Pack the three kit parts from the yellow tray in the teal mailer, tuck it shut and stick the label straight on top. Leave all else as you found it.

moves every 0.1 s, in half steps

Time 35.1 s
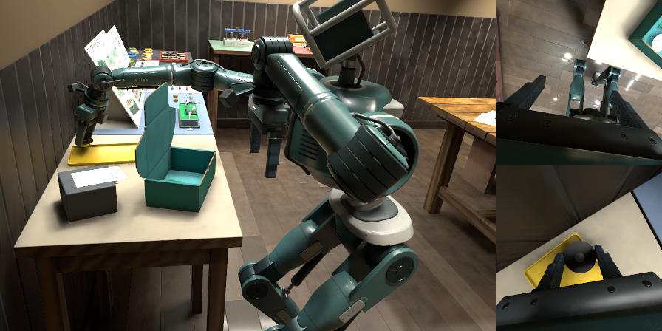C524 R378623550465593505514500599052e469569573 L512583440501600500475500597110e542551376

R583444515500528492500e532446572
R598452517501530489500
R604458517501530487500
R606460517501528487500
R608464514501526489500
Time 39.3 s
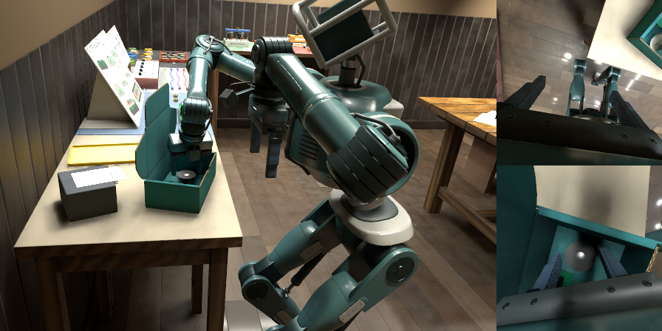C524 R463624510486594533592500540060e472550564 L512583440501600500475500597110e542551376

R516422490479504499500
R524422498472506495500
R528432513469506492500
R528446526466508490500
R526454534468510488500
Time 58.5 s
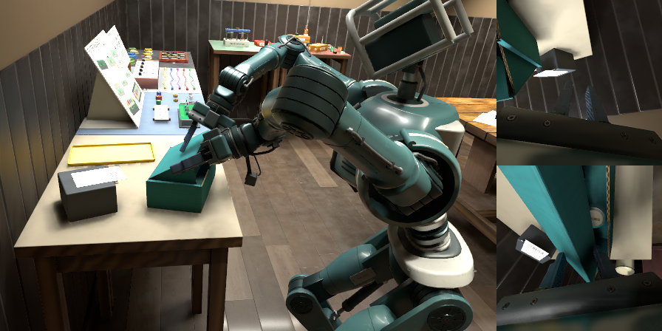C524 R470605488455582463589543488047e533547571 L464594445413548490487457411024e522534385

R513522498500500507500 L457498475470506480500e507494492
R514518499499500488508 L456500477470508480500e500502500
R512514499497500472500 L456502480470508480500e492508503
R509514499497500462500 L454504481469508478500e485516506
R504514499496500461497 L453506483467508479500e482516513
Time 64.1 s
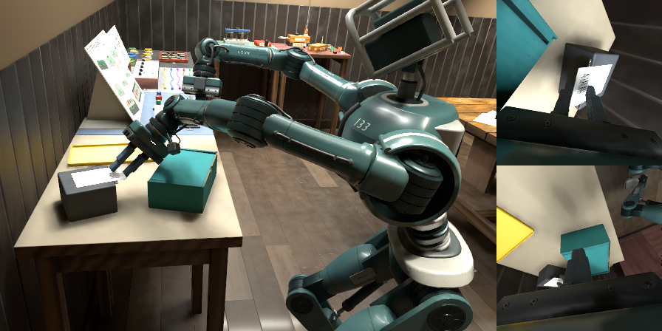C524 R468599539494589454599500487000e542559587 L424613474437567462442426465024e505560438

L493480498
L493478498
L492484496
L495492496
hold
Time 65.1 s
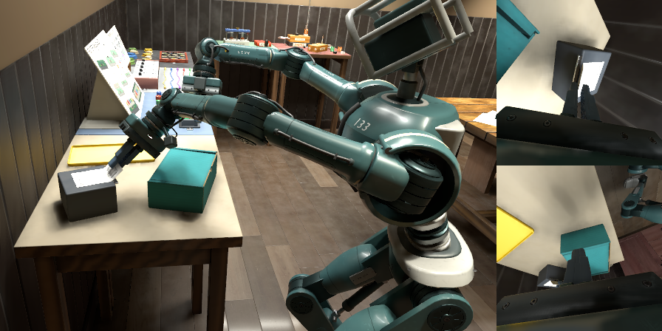C524 R468599539494589454599500487000e542559587 L423609474437567462442426465003e505559438

R500500500
L500500500
hold
hold
hold
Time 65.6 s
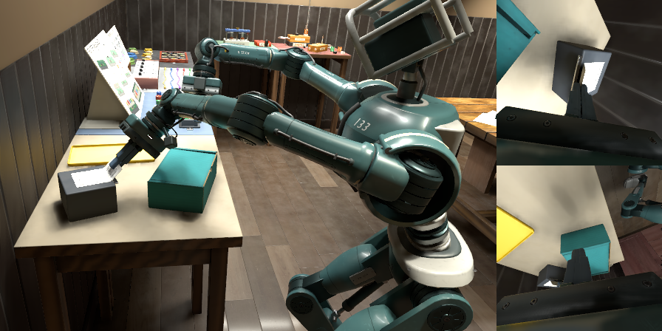C524 R468599539494589454599500487000e542559587 L423609474437567462442426465000e505559438

L500488500496500505500
L499472498494500512500
L495454496490500517500
L490442493489500518500
L484438492489500518500
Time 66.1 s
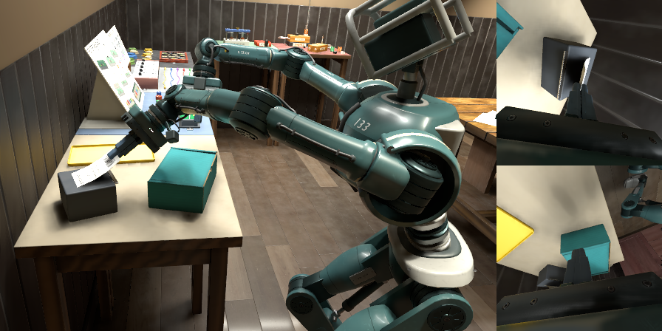C524 R468599539494589454599500487000e542559587 L422600473430558458450418470000e507555439

L487442492490502517500
L524460510494514512500e512452476
L567480528498528504500e516432454
R499498486 L595494539500536500500
R496498468498498501500 L602498542500538500500
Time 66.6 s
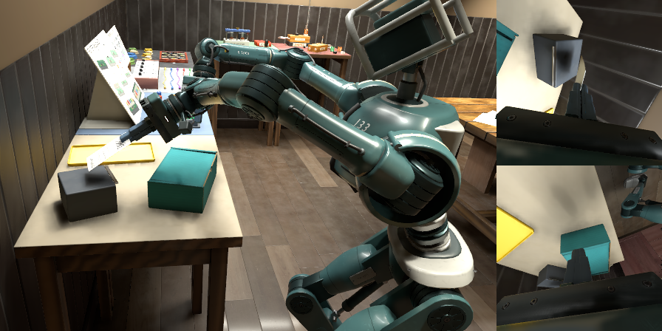C524 R468599539494589454599500487000e542559587 L429592476420550466454413480000e510542431

R492500441498496501500 L605502542499538498500
R489502421500494500500 L605502542499538498500
R489500424 L608504543502538499500
R493500443500496500500 L607504541502538499500
R496500471 L592504537499534498500
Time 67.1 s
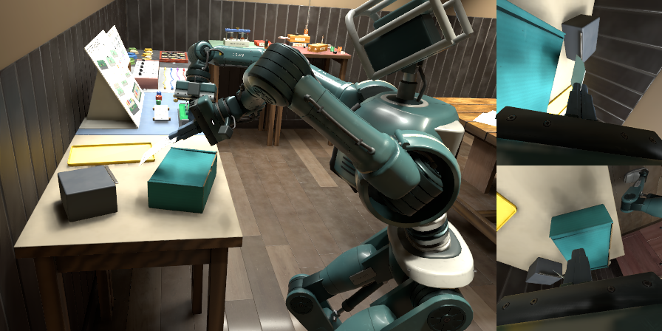C524 R466599523496589454600500491000e535558580 L456592487413550495450413496000e515533422

L567506530499524498500
R499500498 L536504518500514500500
L516502508
hold
hold
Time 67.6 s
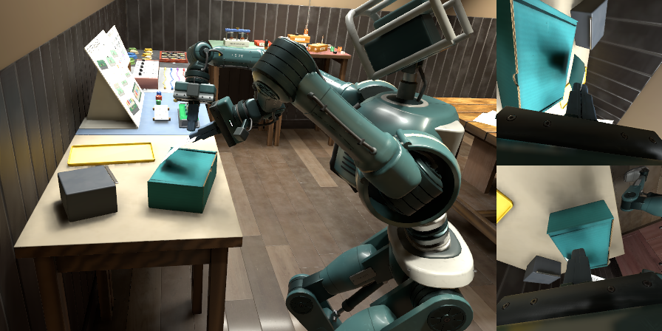C524 R465599520496588453600500492000e534558579 L468592492414550508450413504000e516531421

hold
hold
L498508501e501498504
L500516503502500499500
L502526503
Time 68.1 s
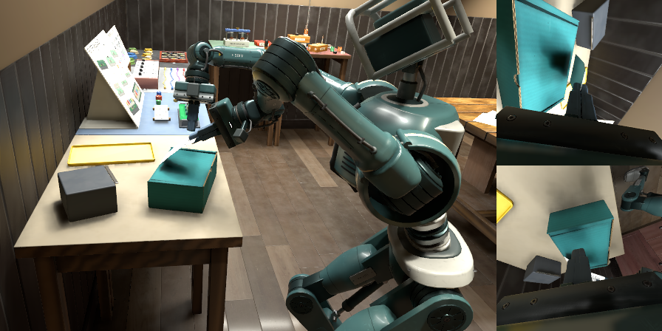C524 R465599520496588453600500492000e534558579 L468594492414550508450413504000e516531422

L506532501
L512534499499502498500
R499500496 L516532498
R499504478 L519532499500500500500
R496508454e487490479 L516534498
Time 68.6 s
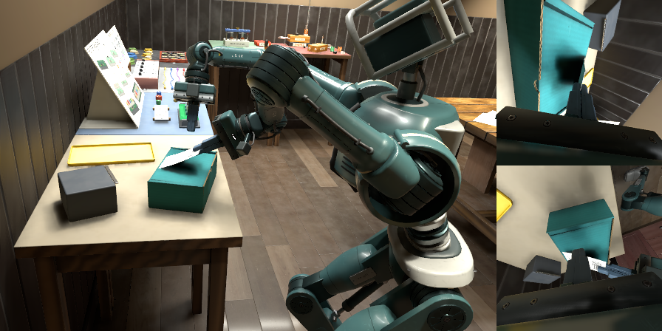C524 R465599519496588453600500492000e534558579 L471602492414551509450414504000e513535425

R496514424499500498500 L512534499
R495520405 L509534499
R494538410 L504528499
R493550433500502500500 L503520500
R497552462 L500510500
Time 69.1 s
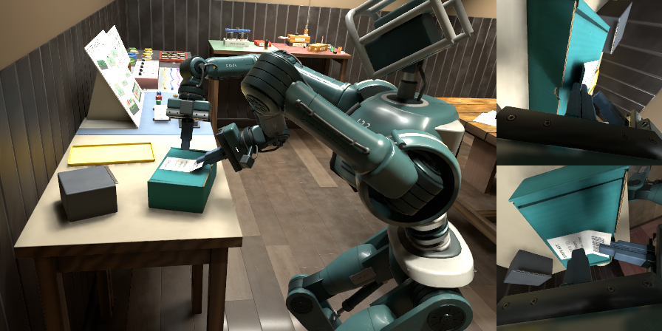C524 R464606499496588453600499491000e527559569 L473610492414550508450414504000e511538428

R500542483
R499528496
R499516498
hold
hold
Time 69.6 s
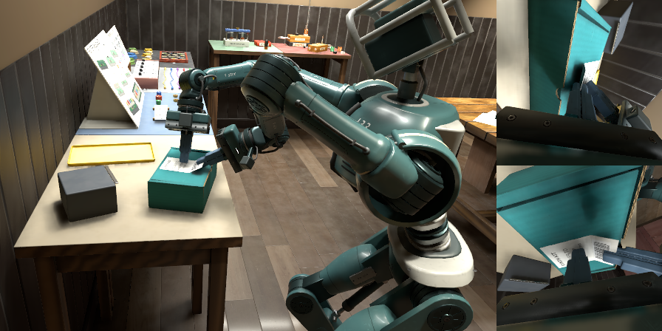C524 R464612496496588453600500491000e526562568 L473610492414550508450414504000e511539428

L497496500500500500510
L497494500
L509496499
L520498497
L539498496e509488509
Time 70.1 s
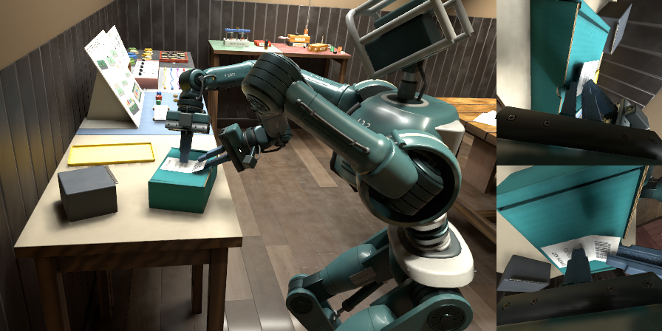C524 R464612496496588453600500491000e526562568 L476609492414550508450414504010e512538428

L546496489e511484505
L539488455e510476470
R498506501 L523480419e511472427
R492496499 L511474396e517468398
R480486497 L507474394e524472391
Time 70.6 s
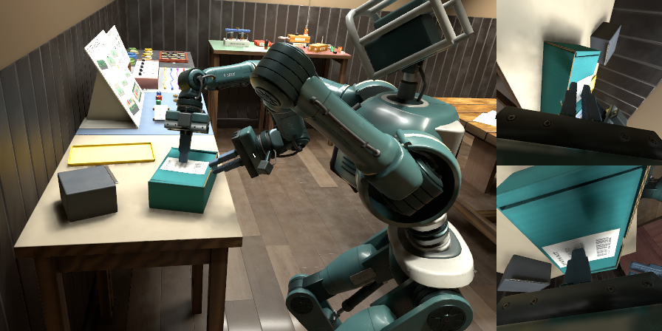C524 R462612496496588453600500491000e525562567 L483605475414550509450414504010e515532416

R463490497 L502476412
R451504501 L503482436
R462514503 L501492467
R484512502
R498508501
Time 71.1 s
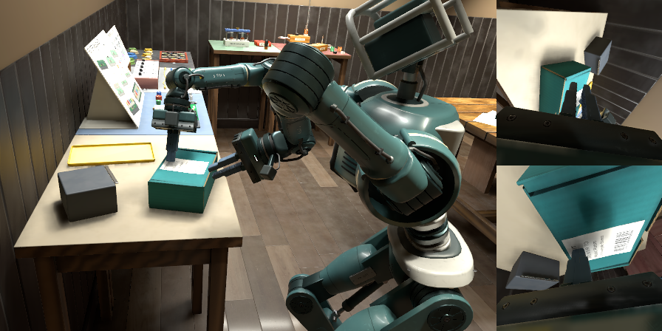C524 R455612496496588453600500491000e522563561 L484602464414550509450414504010e519529400

L500500500
R501496502
R506484501
R530474498
R561474495
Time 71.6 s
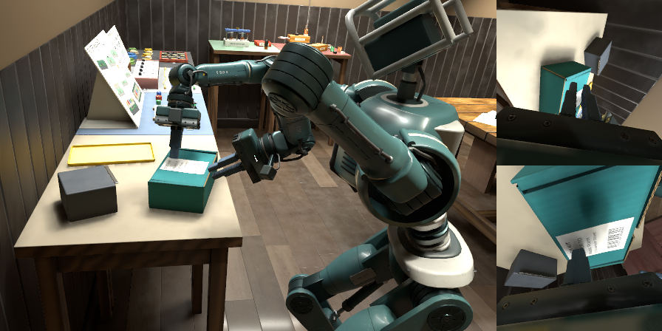C524 R459608495496588453600500491000e523562562 L484602463414551509450414504010e519529400

R587486494e538472559
R592504494e538478556
R564522496
R526534498
R504530499
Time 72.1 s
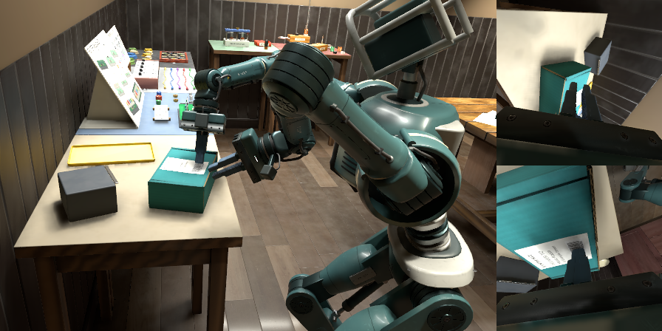C524 R474612494496588453600500491000e530559573 L484602463414551509450414504010e519529400

R500518500
hold
hold
hold
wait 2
L497500500
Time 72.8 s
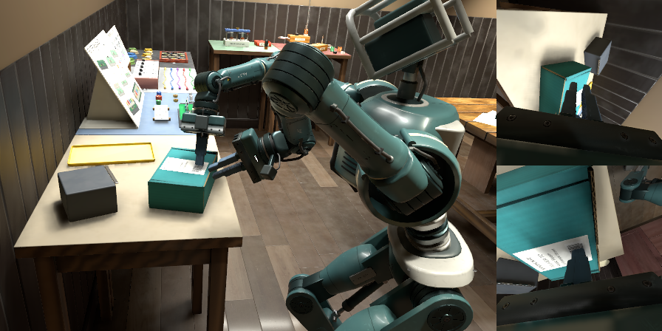C524 R474612494496588453600500491000e530560573 L484602463414551509450414504010e519529400

R500508500
L497500500
hold
hold
R500492500 L498490497500500500540
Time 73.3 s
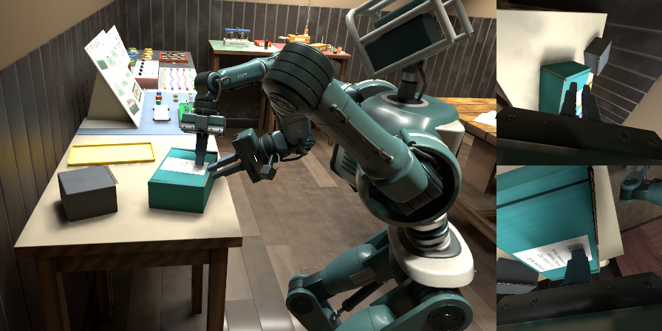C524 R474612494496588453600500491000e530560573 L484602463414551509450414504010e519529400

R500474503502500499540 L499478491500500500540
R500446517500500500540 L499460486500500500540
R503432538500500500540 L500448483500500500540e538476457
R505434561500500500540 L499442481e544476455
R507442574500500500540 L499444481e541480455
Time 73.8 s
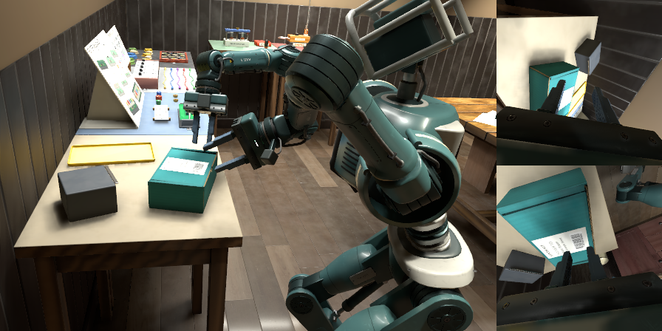C524 R475599504496588453600500491031e533555577 L483590459414551509450414504051e527525391

R506448580500500500534 L498454484
R507452577 L499468488
R505462561 L498484494
R503474542
R503486520
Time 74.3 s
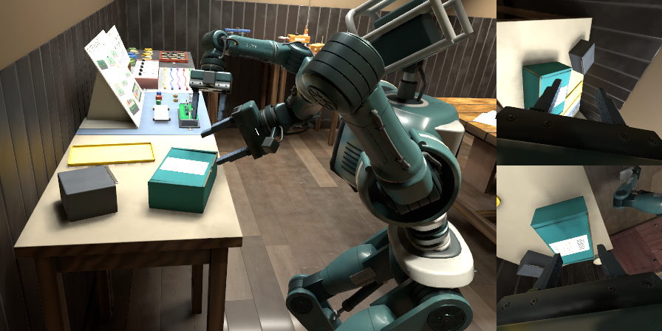C524 R476589519496588453600500491060e541554584 L483584457414551509450414504060e531523386

hold
hold
hold
hold
hold
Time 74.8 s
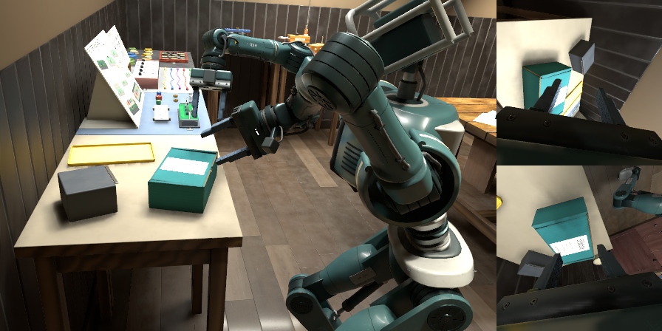C524 R476588519496588453600500491060e541554584 L483584457414551509450414504060e531523386

hold
hold
hold
hold
hold
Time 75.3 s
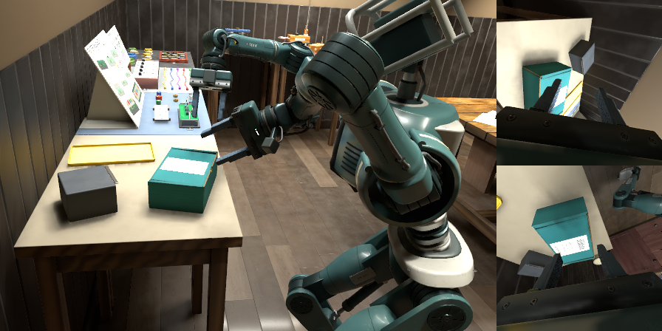C524 R476588519496588453600500491060e541554584 L483584457414551509450414504060e531523386

done
